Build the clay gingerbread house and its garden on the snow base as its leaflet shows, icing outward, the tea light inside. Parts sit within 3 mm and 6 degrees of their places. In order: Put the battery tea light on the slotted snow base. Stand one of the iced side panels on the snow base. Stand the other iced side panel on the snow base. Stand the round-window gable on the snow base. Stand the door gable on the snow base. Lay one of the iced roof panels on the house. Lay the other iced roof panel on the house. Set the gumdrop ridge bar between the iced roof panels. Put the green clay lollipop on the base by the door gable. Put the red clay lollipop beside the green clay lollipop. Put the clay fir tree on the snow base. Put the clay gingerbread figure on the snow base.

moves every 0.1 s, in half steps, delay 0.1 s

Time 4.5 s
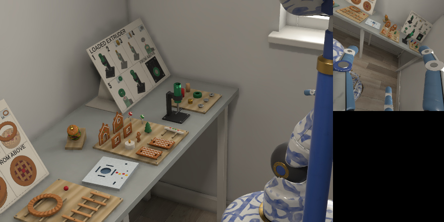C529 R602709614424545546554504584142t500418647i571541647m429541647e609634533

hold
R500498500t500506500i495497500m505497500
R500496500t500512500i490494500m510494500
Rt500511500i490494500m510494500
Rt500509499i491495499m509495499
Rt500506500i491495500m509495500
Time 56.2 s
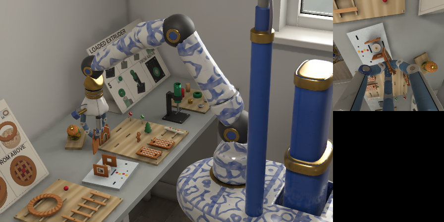C529 R431741652493600503464495593002t500493646i511506647m494503646e504642626

R496544479498526501500
R498540485500518500500
R500532493501508502500
R501520497
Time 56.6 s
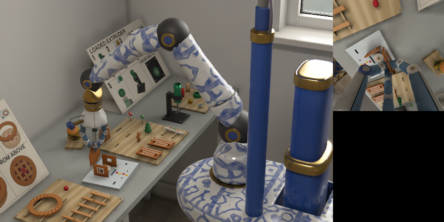C529 R430750647492600503483496598002t500493646i511506647m494503646e500644625

R500508500
R500502500500500500500
hold
R500498500
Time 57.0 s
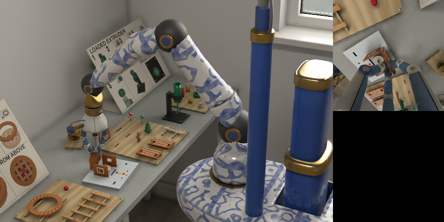C529 R430753647492600503484495599002t500493646i511506647m494503646e499644625

hold
hold
R500498500
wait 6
R503504498499500498500
R508510497496498498500
R508510497
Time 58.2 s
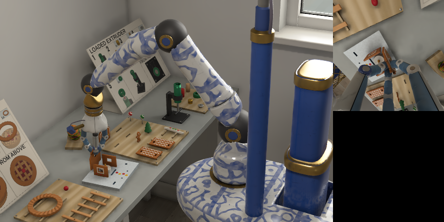C529 R430753647492600503484496599002t500493646i511506647m494503646e499644625

R506506498
R503504498
R502504499
R500504500
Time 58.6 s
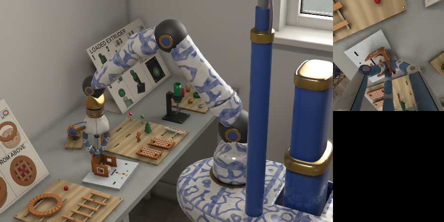C529 R431754646493600502483497598002t500493646i511506647m494503646e499645625

R500504500
R500504500
R500504500
R500504500
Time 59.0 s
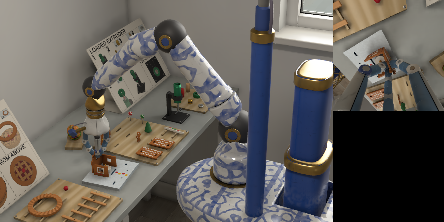C529 R431755646493600502483497599002t500493646i511506647m494503646e498645625

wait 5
R500496500
R500492500
R500492500
hold
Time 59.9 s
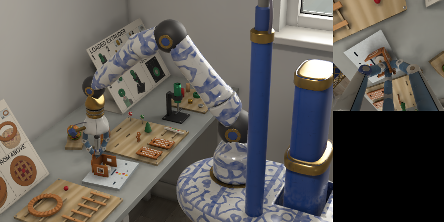C529 R431755646493600502483497599002t500493646i511506647m494503646e498645625

hold
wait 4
R501500502499498498500
R501502502
hold
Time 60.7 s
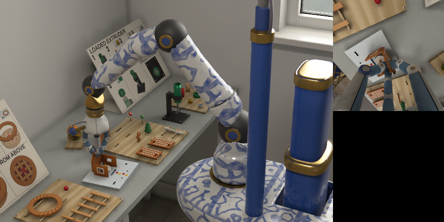C529 R431754646493600501482497598002t500493646i511506647m494503646e498645625

R500502500
R500504500
R500504500
R502504499
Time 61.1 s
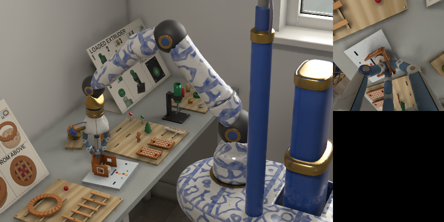C529 R431755646494600501482498598002t500493646i511506647m494503646e498645626

R502504499
R500504500
hold
hold
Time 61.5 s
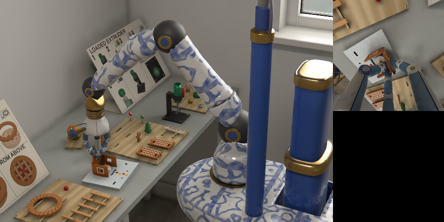C529 R431756646494600501482498598002t500493646i511506647m494503646e498645626

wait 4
R500500500
R500504500t500506497i491495495m508496495
Rt500502499i497498499m503499499
R500502500503500501500t500499500i501500500m499500500
Rt500499500i501500500m499501500
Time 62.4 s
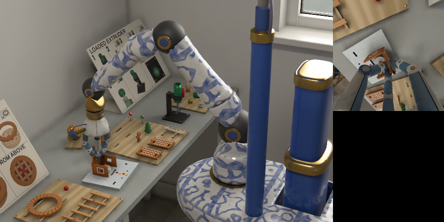C529 R431757646494600501482498598002t500492646i512506647m493503646e497646626

Rt500498500i501501500m498501500
Rt500498500i501501500m498501500
Rt500493500i504503499m494504500
hold
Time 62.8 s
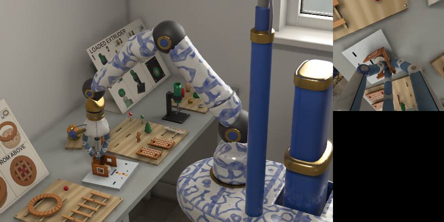C529 R431757646493600502482497598007t500490646i513507647m491504646e497645625

Rt500495500i502501499
Ri499500500m498502500
hold
R500498500i499499500m499501500
R502488499
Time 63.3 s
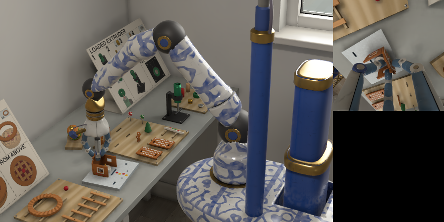C529 R431757646493600502482497598018t500483646i515509646m486508646e497645625

R503474501
R504454510499494498500
R502440522499488498500t500498500i501501500m499501500
R499452543501478497500
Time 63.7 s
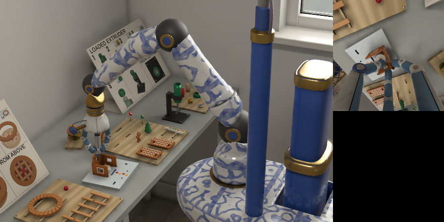C529 R432753647493600502482496598018t500483646i515509646m485508646e500644625

R499474562501468497500
R497492570500462496500
R499498572501460494500
R499500572502462496500
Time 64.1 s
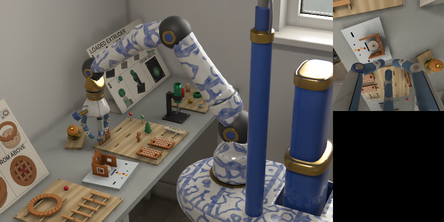C529 R432744659495600501459497591021t500481646i516509646m485509646e501644631

R499500572501462497500
R499500572501462497500
R497502573501462497500
R497502570500462496500
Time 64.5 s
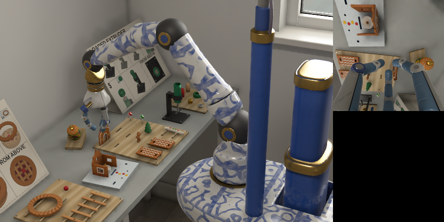C529 R431744673497600501438497578021t500481646i516509646m484509646e499649640

R497502570500462496500
R498506563501466497500
R498512553500472500500
R498518534500482500500
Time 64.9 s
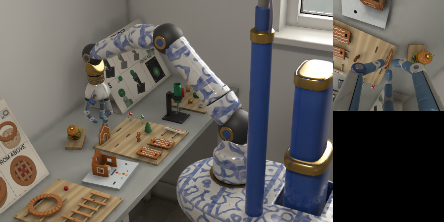C529 R431744688499600500418499558021t500481646i516509646m484509646e496656649

R499520517502492499500
R500514504
hold
hold
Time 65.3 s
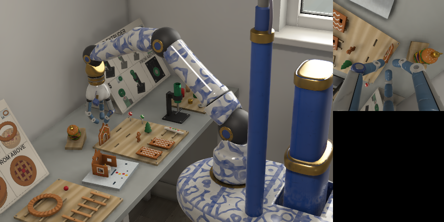C529 R430748694500600500412500548021t500481646i516509646m484509646e495660652

hold
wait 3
R500506500498498501500
R500514500498498504500
R502522499
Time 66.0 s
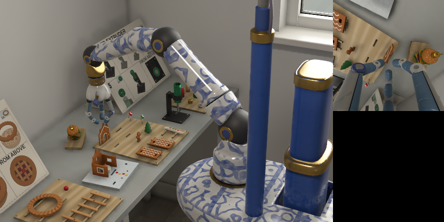C529 R430749694500600500412500548021t500481646i516509646m484509646e495660652

R502526499499500503500
R501526497
R499524498
R500522500
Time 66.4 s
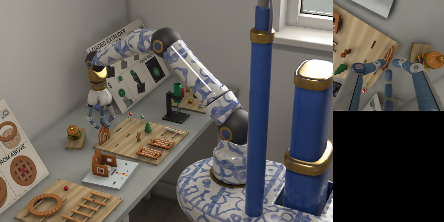C529 R431754694498600499412498548021t500481646i516509646m484509646e495661653

R500518500
hold
hold
hold
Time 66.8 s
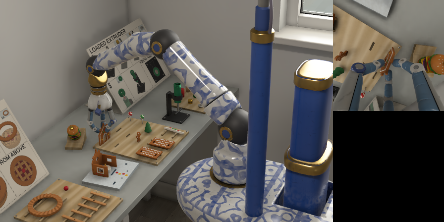C529 R430758694498600499412498548021t500481646i516509646m484509646e494662654

Rt500504500i496498500m504498500
hold
R500500500t500504500i496498500m504498500
Rt500504500i496497500m504497500
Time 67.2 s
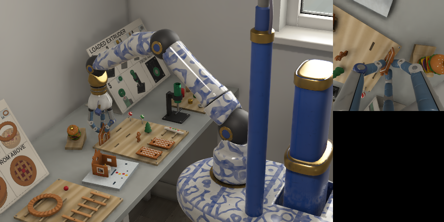C529 R430758694498600499412498548014t500485646i513508647m487508646e494662654

Rt500504500i496497500m504497500
Rt500505500i496497500m504497500
Rt500499500i495497500m500499500
Ri495497500m499500500
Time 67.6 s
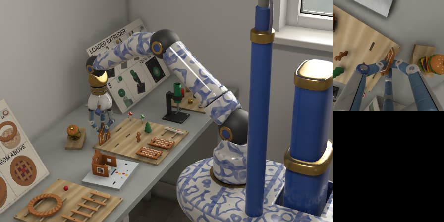C529 R430758694498600499412498548007t500488647i510506647m490506647e494662654

Ri494496499
Rt500506498i496497497m506497498
Rt500510496i493495494m510494495
Rt500512495i491494493m512493493
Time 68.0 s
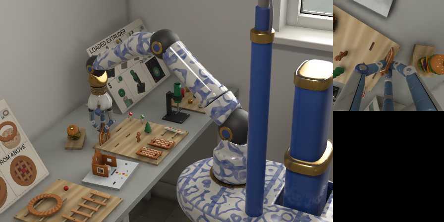C529 R430758694498600499412498548004t500487647i506504647m492505647e494662654

Ri491493493
Rm509493494
Ri492493494
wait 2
R500490500
R503478498
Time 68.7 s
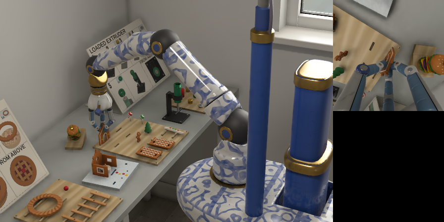C529 R430758694498600499412498548002t500488646i506505646m493505646e494662654

R520470487
R542468473
R564474459
R579482449
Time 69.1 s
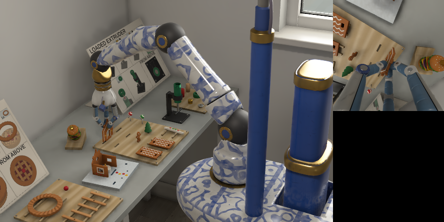C529 R436752690497600500412498547002t500488647i506505646m493505646e498656651

R586486445
R587486442497500499500i493492494
R587486442
R586486441
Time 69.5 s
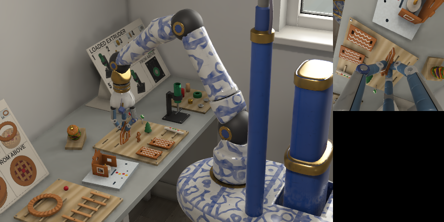C529 R455749678497600500412497547002t500488647i506504646m494505646e511643642

R570486432498498497500
R551488420497496495500
R512492411497492495500
R477498408496490493500
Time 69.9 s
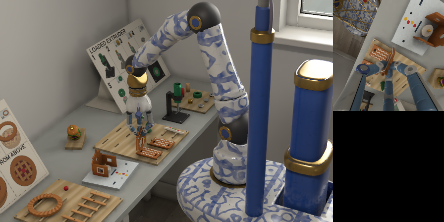C529 R468746663498600500411499545002t500488647i506504646m494505646e523634631

R456500409496490493500i493493495
R445502417497490495500
R433510436497490495500
R425518460498492497500
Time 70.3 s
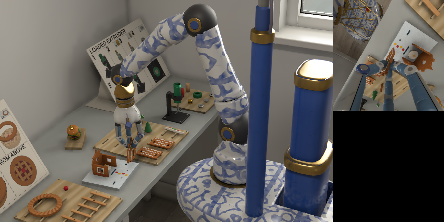C529 R458747644503600498408503538002t500488647i506504646m494505646e519634626

R434524485499496498500
R449526502
R471526507
R488522503
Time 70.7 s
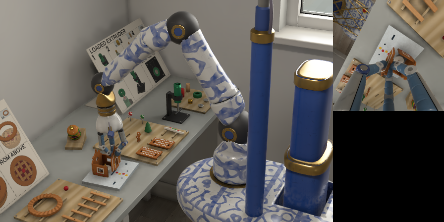C529 R446751641505600497407506536002t500488647i506504646m494505646e507640629

R497512502
R498504501500498500500
Rt501511495i494493496m507492495
hold
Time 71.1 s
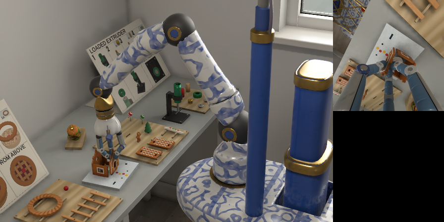C529 R444754641505600497406506535002t500488647i506504646m494505646e504642631

hold
hold
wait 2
R497502502501504502500
R495506503501506502500
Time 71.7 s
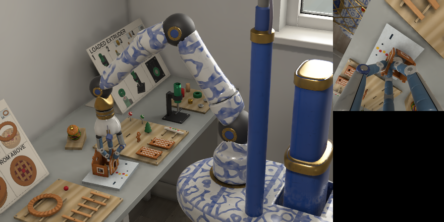C529 R444754641505600497406505535002t500488647i506504646m494505646e504642631

R495506503503506501500
R496504500
R497502499
R500502500
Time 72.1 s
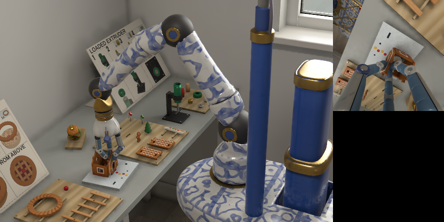C529 R443756642504600498408504539002t500488647i506504646m494505646e503643631

R501504502
R501504502
R500504500
R500506500
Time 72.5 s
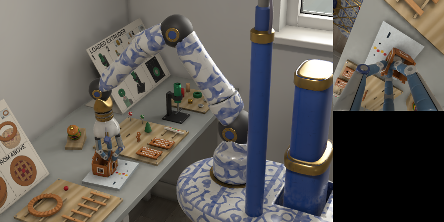C529 R443756642504600498408504539002t500488647i506504646m494505646e503643631

hold
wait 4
R500502500
R498500501
R499500503
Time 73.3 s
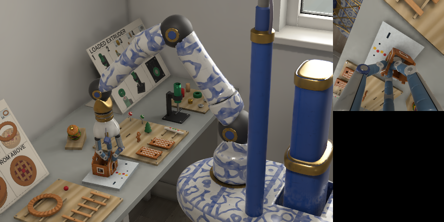C529 R443757642504600498408504539002t500489647i506504646m494505646e503643631

R502502503
hold
R503502501
R503502498
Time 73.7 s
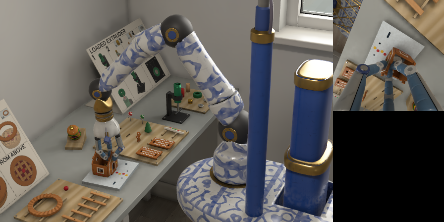C529 R443757642504600498408504539002t500489647i506504646m494505646e503643631

hold
R499500498
hold
R497498499
